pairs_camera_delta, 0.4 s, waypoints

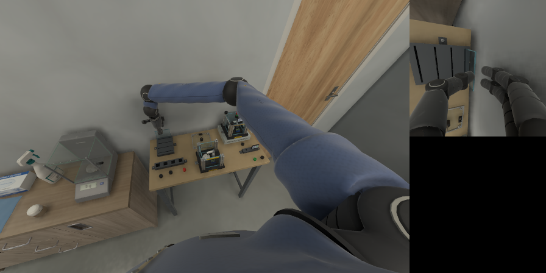R -323 -64 1006, -10 31 95, -23 -93 28, 13, tips 0 -18 176, 15 17 178, -15 17 178. Base. Head -14 48. Camera 857, 0 -66 -75

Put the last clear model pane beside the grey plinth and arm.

position x=+0 y=+18 z=+25 rotation rx=-0.1 ry=+0.3 rz=-0.3 grip=-1 thumb thumb_x=+0 thumb_y=+0 thumb_z=+0 index index_x=+0 index_y=-1 index_z=+0 middle middle_x=+0 middle_y=+0 middle_z=+0 | base forward=+0 left=+0 turn_left=+0.0 | head pan=+0.1 tilt=+0.0
